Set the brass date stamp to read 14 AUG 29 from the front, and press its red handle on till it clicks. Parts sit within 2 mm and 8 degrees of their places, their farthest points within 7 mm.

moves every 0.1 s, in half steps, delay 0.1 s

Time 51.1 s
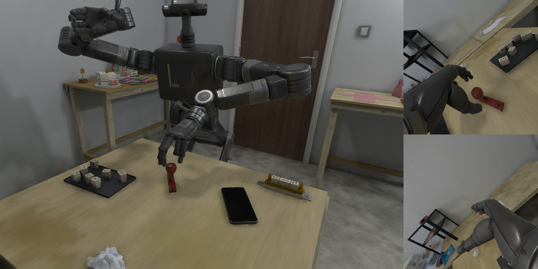C521 R421490454538513409408497461096t515488623i521606624m504606625r487607622l472604602e359511539 L479593425483595475554531579064t515494624i523416626m506414625r490460566l478460559e577533459

L500508502t500489500i500505500m500506500
L500506502t500492500i500505500m500505500
L500504502t500497500m500503500
L500502502t500501500i500501500m500501500
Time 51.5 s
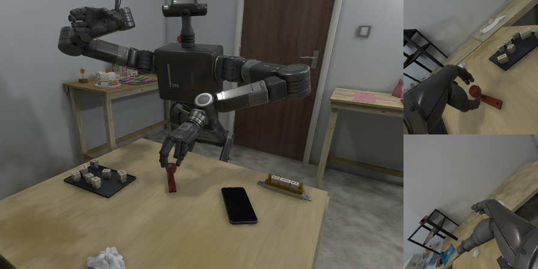C521 R420491454538513409408497461096t515488623i521606624m504606625r487607622l472604602e359511539 L479595425483595475554531579044t515482625i523424626m506423625r490460566l478460559e577534459

Lt500496499i500504499m500503499r500500499
Lt500498500i500501500m500501500r500499500
Lt500497500i500502500m500502500
Lt500501500i500499500m500500501r500500501
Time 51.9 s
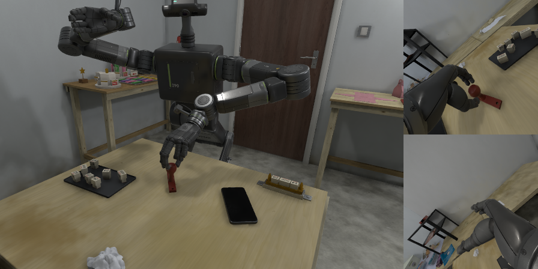C521 R420490454538513409408497461096t515488623i521606624m504606625r487607622l472604602e359511539 L479596425483595475554531579039t515480624i524427625m506426625r490459566l478460559e577534459

Li500499500
Lt500495500i500505500m500505500
Lt500495500i500505500
Li500505500m500506500
Lt500496500i500505500m500505500
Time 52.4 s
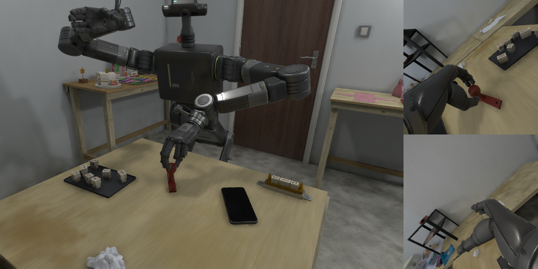C521 R420490454538513409408497461096t515488623i521606624m504606625r487607622l472604602e359511539 L479596425483595475554531579031t515477624i524431625m506431625r490460567l478460559e577534459

Lt500499500i500505500m500505500
Li500501500m500501500r500500499
Lt500492498i500502499m500503498r500500498l501500499
Lt501485496i499505498m500505497r500500497l500500497
Lt501482496i499508498m499507497r500500497l501500497
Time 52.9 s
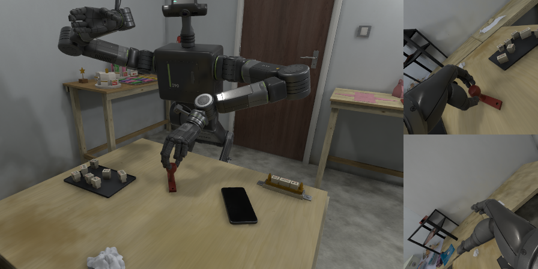C521 R420490454538513409408497461096t515488623i521606624m504606625r487607622l472604602e359511539 L479596425483595475554531579028t515476624i524433625m506433625r490460565l479460559e577534459

L500498500i499508498r500500497
Li499509498m500508498r500500497l501499498
Lr500500497l500500498
Lr500500497l500500498
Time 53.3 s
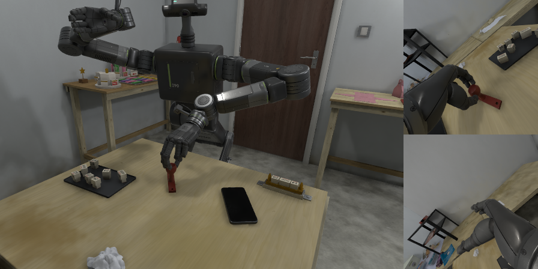C521 R421490454538513409408497461096t515488623i521606624m504606625r487607622l472604602e359511539 L479596425483595475554531579026t515474624i524433625m506433625r490460561l479460555e577534459

Lt502484496r500500497l500500498
hold
L500496502r500499498l500499498
L500480502
L500460502
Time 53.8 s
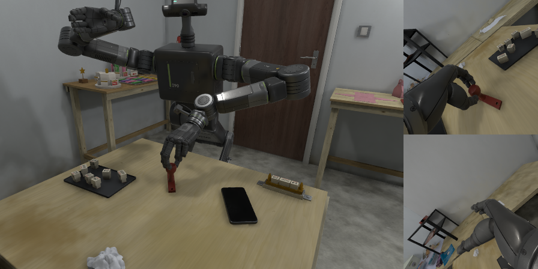C521 R420491454538513409408497461096t515488623i521606624m504606625r487607622l472604602e359511539 L479595425483595475554531579026t515474624i524433625m507434625r490460558l479459552e577533459

L500442502r500499498l500499499
L502438502500498500500
L514442502500494500500e512468510
L528450500500488500500r499498499e520470514
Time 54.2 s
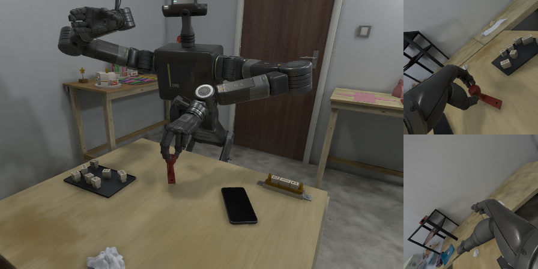C521 R421490454538513409408497461096t515488623i521606624m504606625r487607622l472604602e359511539 L479585425483595475553531579026t515474624i524433625m507434625r490459556l478458551e579528460

L556458497502480498500
L582464495502474498500
L604468493502472498500
L612478493500472498500
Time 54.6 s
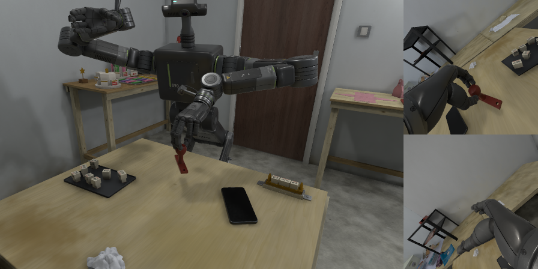C521 R420491454538513409408497461096t515488623i521606624m504606625r487607622l472604602e359511539 L492577424487595473541530586026t515474624i524433625m507434625r490457556l478458551e589526468

L614484493500472498500
L614490495500472498500
L614492493500472500500
L614496493500472500500
